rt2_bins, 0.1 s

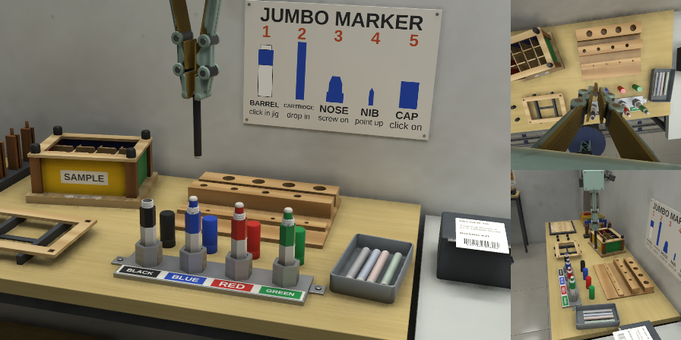R 891 -230 262, 2 -1 -100, -26 -97 0, 11. Camera -163 -594 508, 92 23 -33, 25 -97 2

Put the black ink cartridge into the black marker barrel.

0 110 132 128 128 128 128 244
